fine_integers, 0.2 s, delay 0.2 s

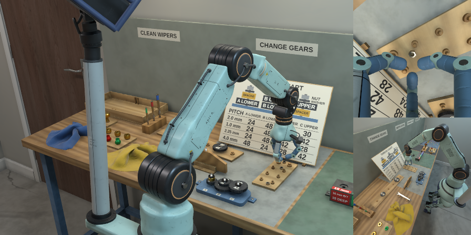R 544 -87 55, -1 0 -100, -51 86 0, 19, tips 0 -18 132, 15 9 133, -15 9 133. Base. Camera -774 -639 863, 72 56 -40, 59 -80 -7
54382,-8679,5457,8295,-30245,-25,1925,0,-1771,13240,1531,878,13277,-1508,889,13276,0,0,0

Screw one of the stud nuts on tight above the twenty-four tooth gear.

54410,-8529,3325,8296,-30250,-22,1937,0,-1764,13239,1517,881,13283,-1557,822,13275,5,0,0
